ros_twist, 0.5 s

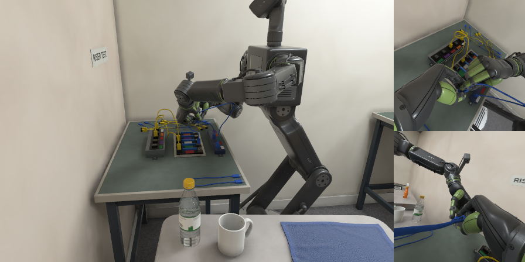R 374 92 199, 26 72 -64, 63 38 68, 0, tips 15 37 124, 16 56 126, 6 44 68, -10 40 60, -21 40 54. L 384 105 198, -65 -40 -65, -73 57 38, 12, tips 14 -31 125, 24 -58 126, 6 -59 125, -10 -43 56, -22 -42 51. Base. Camera 500 1186 553, -10 -93 -35, -99 11 -1

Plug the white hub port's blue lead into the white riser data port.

right_twist: {linear: {x: 0.000, y: 0.000, z: 0.000}, angular: {x: 0.00, y: 0.00, z: 0.00}}
right_gripper: {position: 0.000}
right_thumb: {thumb_x: 0.000, thumb_y: 0.000, thumb_z: 0.000}
right_index: {index_x: 0.000, index_y: 0.000, index_z: 0.000}
right_middle: {middle_x: 0.000, middle_y: 0.000, middle_z: -0.008}
right_ring: {ring_x: 0.000, ring_y: 0.003, ring_z: -0.007}
right_little: {little_x: -0.001, little_y: 0.003, little_z: -0.007}
left_twist: {linear: {x: 0.000, y: 0.000, z: 0.000}, angular: {x: 0.00, y: 0.00, z: 0.00}}
left_gripper: {position: 0.020}
left_thumb: {thumb_x: -0.006, thumb_y: 0.041, thumb_z: 0.010}
left_index: {index_x: 0.005, index_y: -0.028, index_z: 0.007}
left_middle: {middle_x: 0.001, middle_y: -0.022, middle_z: 0.005}
left_ring: {ring_x: 0.000, ring_y: 0.000, ring_z: 0.000}
left_little: {little_x: 0.000, little_y: 0.000, little_z: 0.000}
cmd_vel: {linear: {x: 0.000, y: 0.000}, angular: {z: 0.000}}
